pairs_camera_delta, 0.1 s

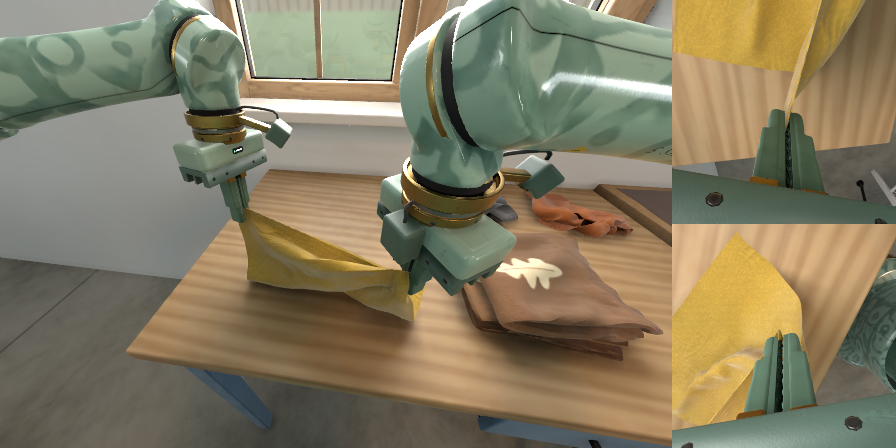R 92 68 272, 4 71 70, 41 62 -66, 2. L -157 -18 368, -4 81 58, -41 51 -75, 2. Base. Head 9 40. Camera 1138, 0 -76 -65

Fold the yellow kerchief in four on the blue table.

R: position x=+8 y=-3 z=+16 rotation rx=-1.2 ry=+0.0 rz=+1.3 grip=-2 | L: position x=+10 y=-6 z=+19 rotation rx=-2.0 ry=+0.1 rz=+1.4 grip=-2 | base forward=+0 left=+0 turn_left=+0.0
